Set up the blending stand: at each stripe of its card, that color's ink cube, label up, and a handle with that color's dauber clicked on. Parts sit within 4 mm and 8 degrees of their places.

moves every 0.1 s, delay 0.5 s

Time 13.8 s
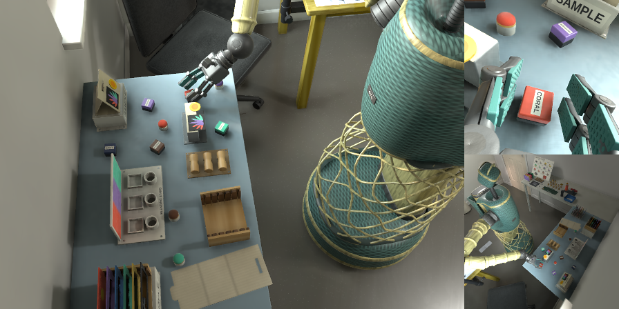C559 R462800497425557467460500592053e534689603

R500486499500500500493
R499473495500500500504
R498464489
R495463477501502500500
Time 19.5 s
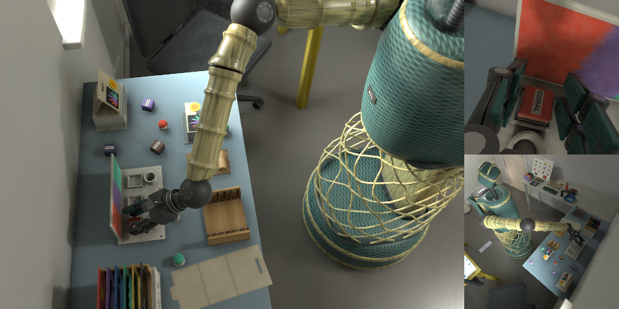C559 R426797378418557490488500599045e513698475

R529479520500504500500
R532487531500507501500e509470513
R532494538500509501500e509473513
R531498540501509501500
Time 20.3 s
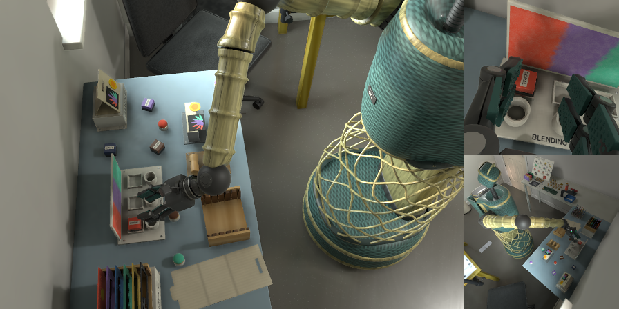C559 R440787386417556494494501600054e516684481

R530500541501510501500
R530501542501510501500e507486508
R530501542501510501500
R531500542501510501500
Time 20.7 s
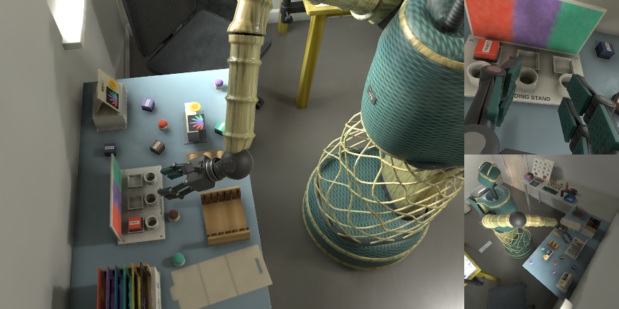C559 R456786406416554506508501600054e520673489

R530501542501510501500
R530501542501510501500
R530502542501510501500
R529502542501510501500
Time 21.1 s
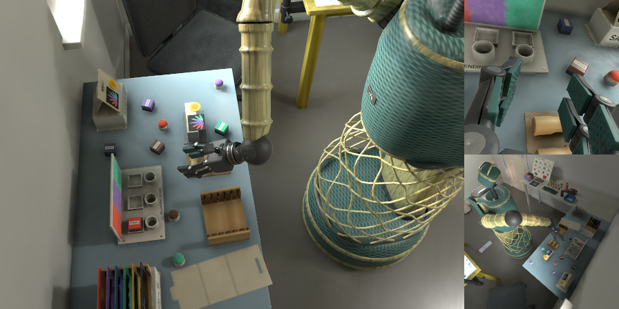C559 R467787421417552517520501598054e521668493

R526503539501510501500
R523504534501509501500
R515505524501506501500
R508505515
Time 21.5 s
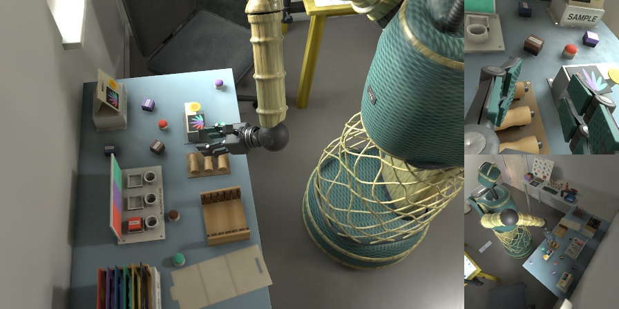C559 R483787441419551530535501594054e524663499

R503504507501502500500
hold
R500500500
hold
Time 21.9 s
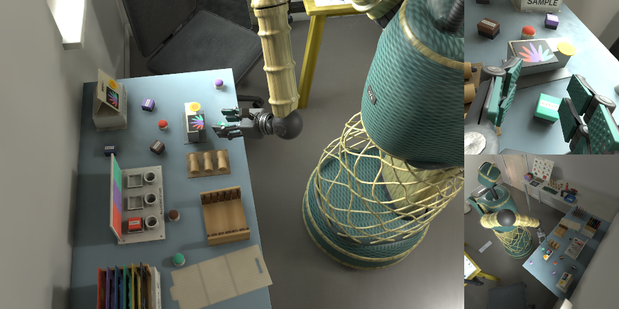C559 R494788457422549540546501589054e524662502

hold
R498503501e500500497
R495507501
R492513502
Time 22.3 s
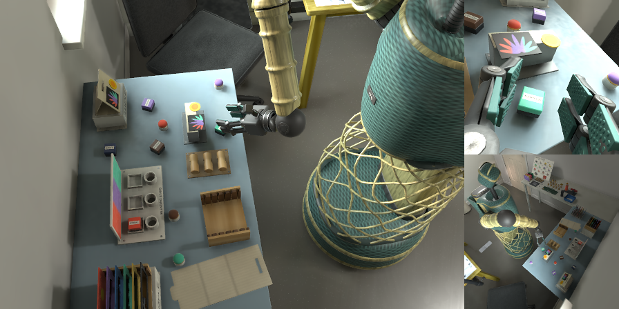C559 R495789460423548542548500588054e523663502

R490517503
R491516504
R494512503
R496509502
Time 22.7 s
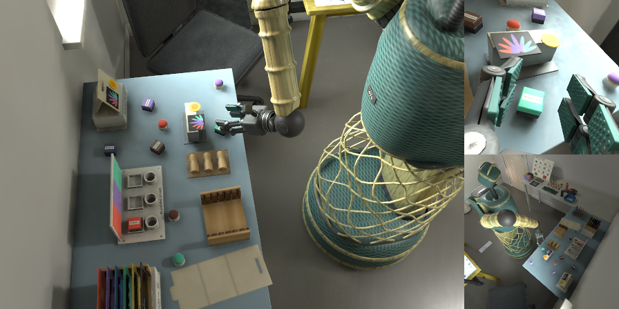C559 R494791460423548542548500588054e523663501

R497507502
R498504501
hold
hold
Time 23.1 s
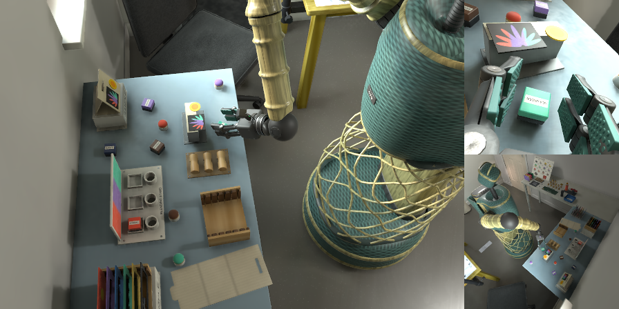C559 R490797462423548542548500588054e519668500

R500499500500500500476
hold
hold
hold
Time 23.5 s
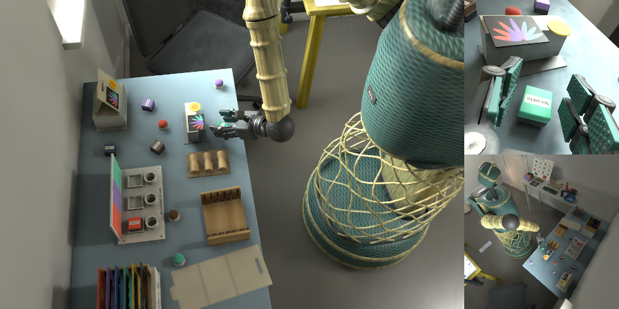C559 R489800462423548542548500588054e518670500

hold
hold
R501496499500500500493
R501491499500500500504
R499480499
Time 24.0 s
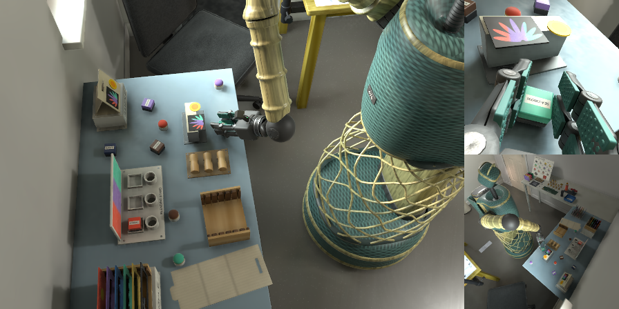C559 R489799462423548542548500588034e518670500

R496468498
R491460494500498500500
R484458487500495500500
R474464481500493500500
R466473475500491500500
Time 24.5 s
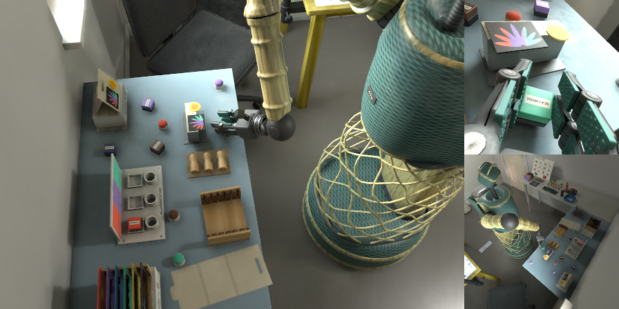C559 R489797462423548542548500588034e519668501

R461484471500489500500e503497503
R458493469500488501500e497504499
R458498468499488501500e492509498
R458501468499487500500e490512498
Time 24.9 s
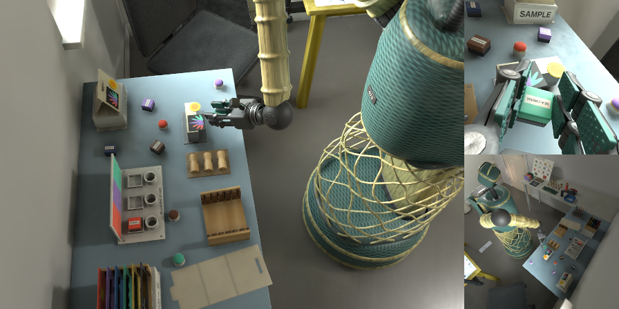C559 R483779458421549538544500590034e526658509

R458502469500487500500
R458504469500487500500
R458506468499488501500
R458509468499488501500
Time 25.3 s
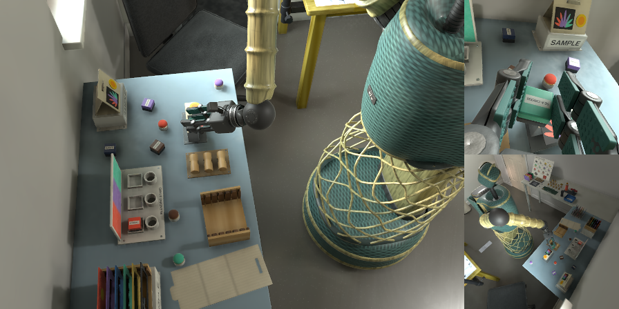C559 R466773446416548526529499596034e527656511

R459513469499488500500e486523492
R461518470499488500500e485526490
R467524474500489500500
R473530480500491500500
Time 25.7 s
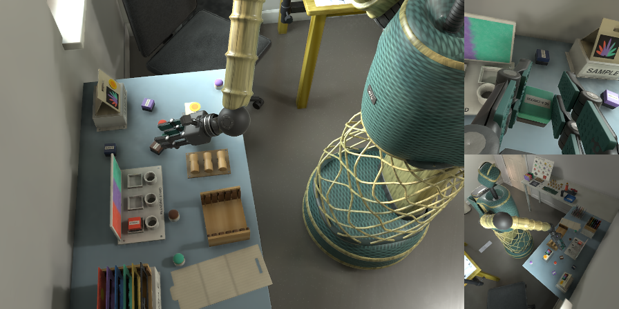C559 R445774430413549509510500599034e521664509

R483529487499494501500
R493522494
R499513498500499500500
R501506499
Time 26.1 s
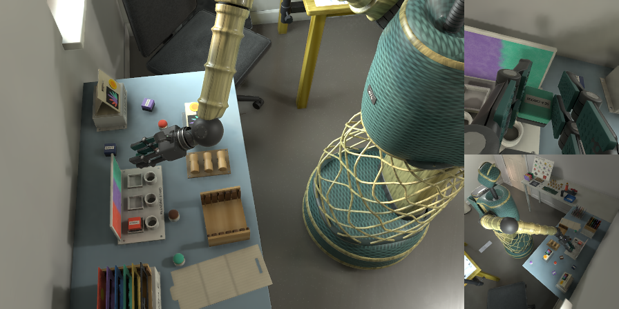C559 R427781418413549495494499600034e514675504

hold
hold
hold
hold
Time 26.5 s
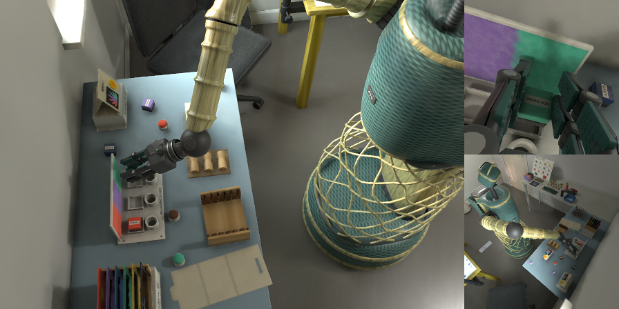C559 R422791415413548490488500599034e510684503

hold
hold
R501500499
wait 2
R500500500
R500501500
R500504500
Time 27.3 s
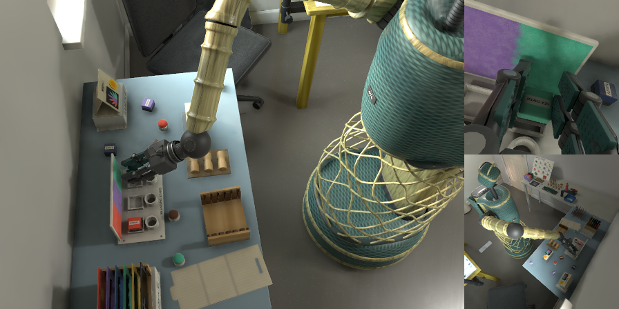C559 R423791414413549490488500599034e510684502

R500507501500500501500
R500509501
R500510500
R500509499
R500508499
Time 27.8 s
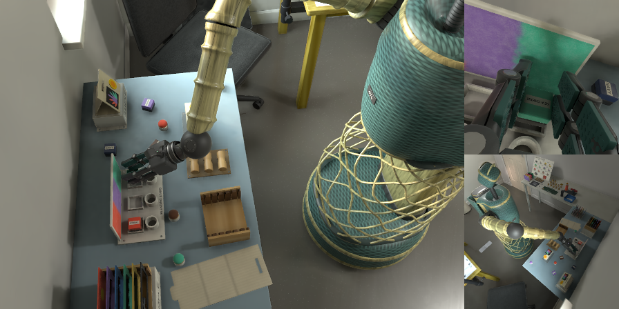C559 R423792414413549490488500599034e510684502

R500504500
hold
hold
R500501500499500500511
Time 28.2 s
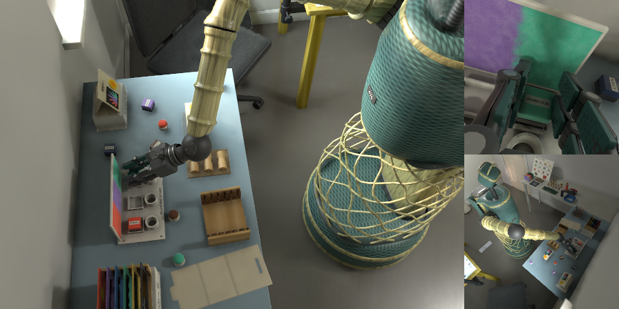C559 R423796414413548490488500599034e508688501

hold
hold
hold
R503497500e503495497
R506492501
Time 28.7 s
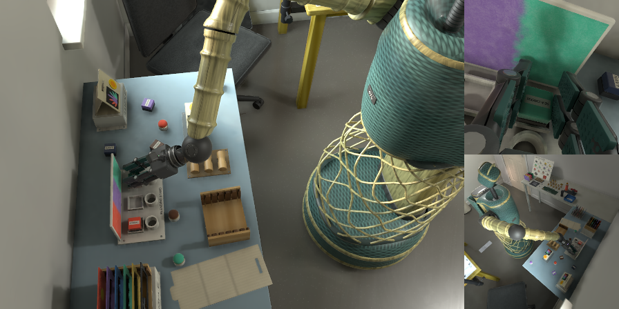C559 R423797414413548490488500599034e508689502

R512484503
R519476508501501500500
R519475519501503499509
R514482535500506499500
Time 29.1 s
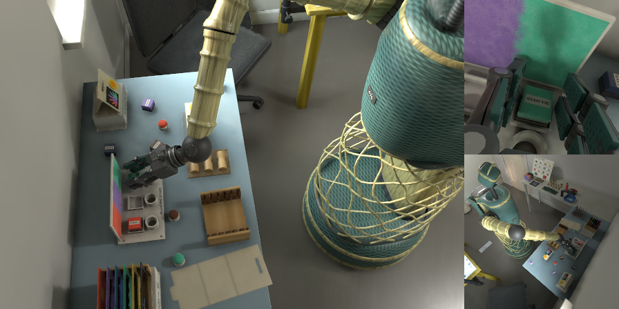C559 R423798414413548489488500599045e508689502

R507491547500508498500e506482528
R502497552500508498500e505486528
R501499552500509498500
R500500553501509498500
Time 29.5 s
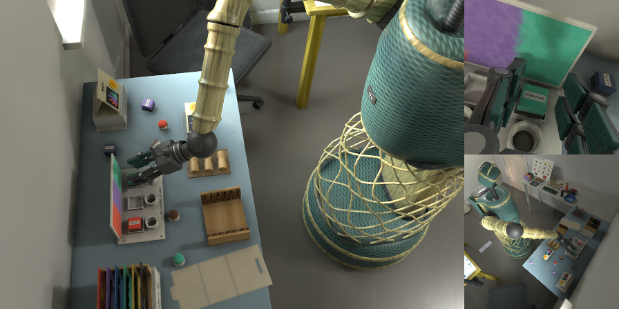C559 R429790417413548490489500599045e512679505

R499501553501509497500
R499502553500509497500e504493529
R500501553500509498500
R500501552500509498500
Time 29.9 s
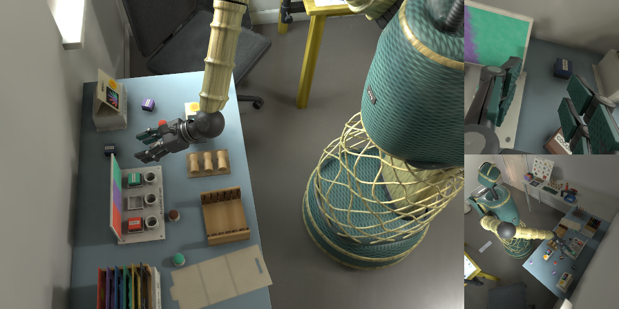C559 R432786437413550500500501600054e514673518

R499503550500509498500
R497504545500508498500
R498505535500506499500e502499516
R498505522500504499500e501500508
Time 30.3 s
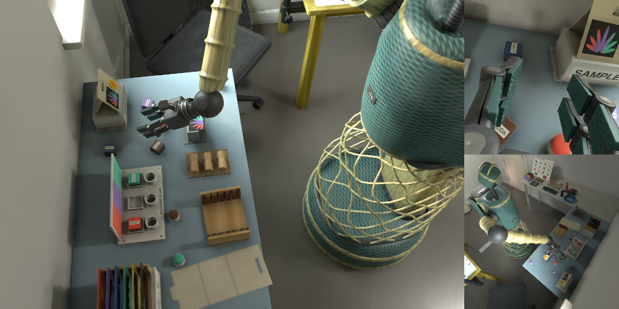C559 R432786460416553511513500599054e516670532

R498504511
hold
R500500500500501500500
hold
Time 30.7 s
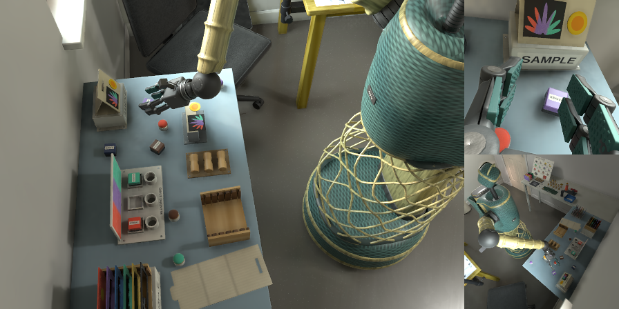C559 R432788481419555520525500597054e517669544

hold
hold
R498503501
R496507502
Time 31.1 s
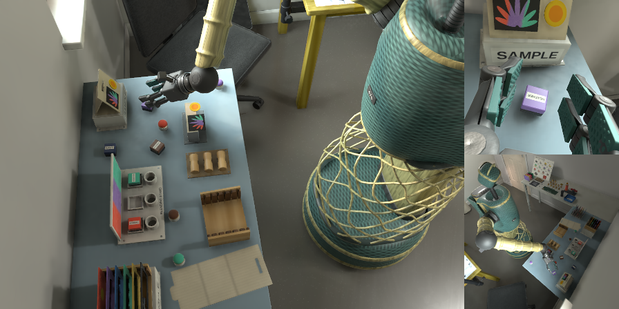C559 R431789486420556522527500596054e517670545

R493513503
R490517503
R491516503
R494512502
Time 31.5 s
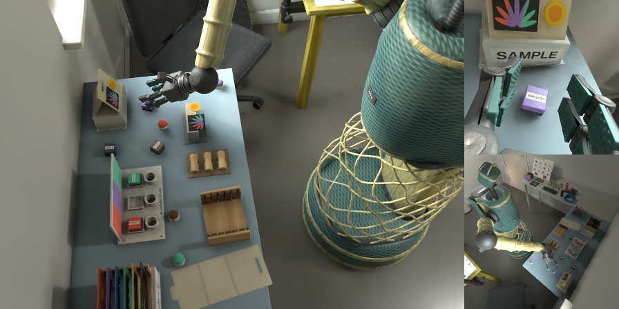C559 R431790486420556523528500596054e517670545

R496508501
R496506501
R497504500
hold
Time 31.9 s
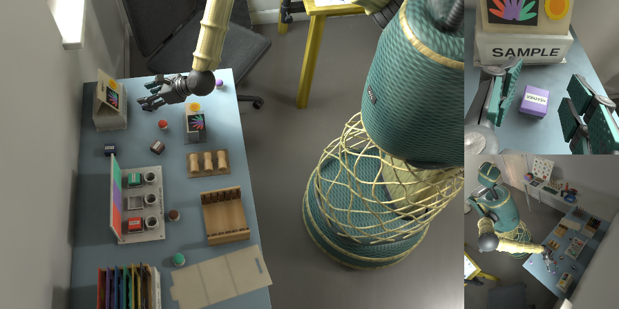C559 R428796487420556523528500596054e514675544

R501499500
R501499500501500500476
hold
hold
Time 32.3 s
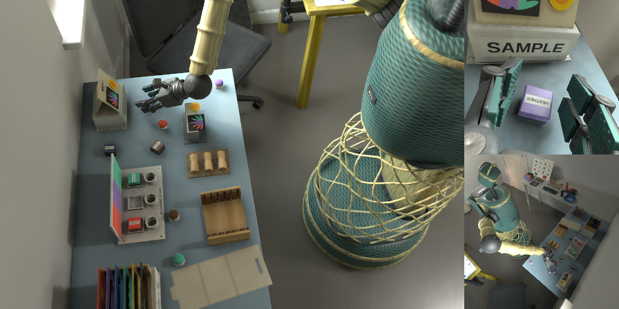C559 R426799488420556523528500596054e512678544

hold
R500499500
R500493500
R500486499500500500493
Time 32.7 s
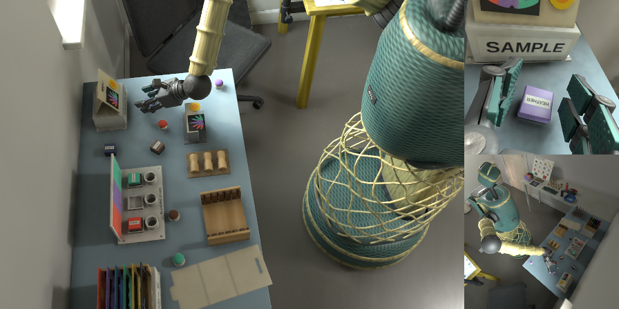C559 R426799488420556523528500596046e512678543

R501474495500499500504
R501466488
R500467473500497500500e510480488
R500475459500495500500e506486478
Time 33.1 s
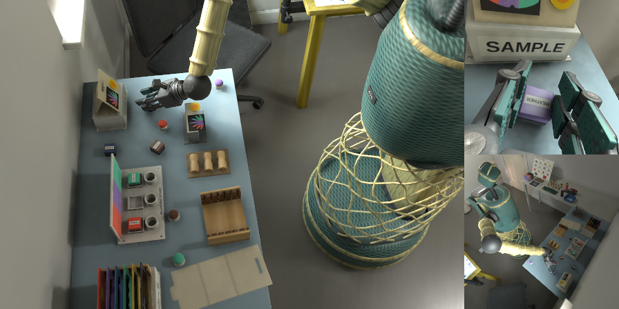C559 R426799488420556523528499596034e512678543

R500487451500494500500e500495472
R500496449500493500500e496502469
R500500448500493501500e495505468
R500500447499493501500e495507469
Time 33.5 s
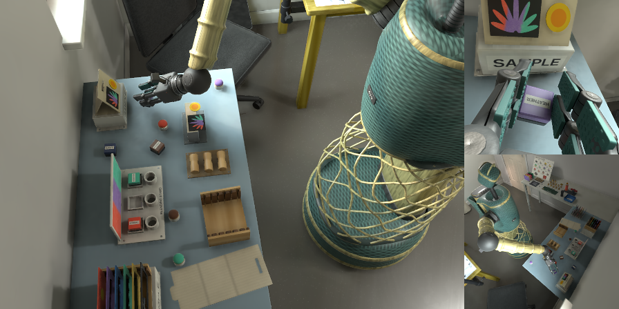C559 R426789485420556522527500596034e516672544

R500500447499493500500
R500500448500493500500
R500501449500493500500
R501501447500493500500
